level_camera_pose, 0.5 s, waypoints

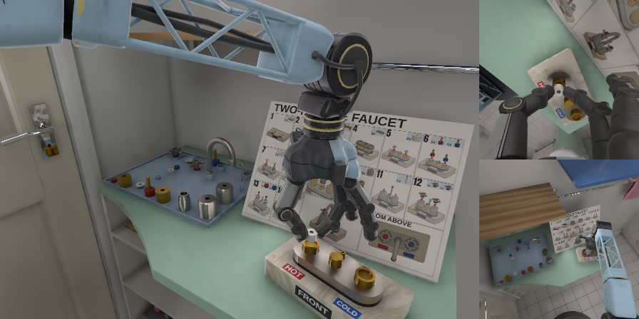R 125 320 425, 0 100 0, 98 0 20, 14, tips 0 -21 176, 30 95 176, 0 17 178, -30 95 176. Camera 1250, 0 40 92, 100 1 0
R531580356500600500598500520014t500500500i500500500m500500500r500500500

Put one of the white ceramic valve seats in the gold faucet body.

R532582356502600500598498520000t500509497m500487495
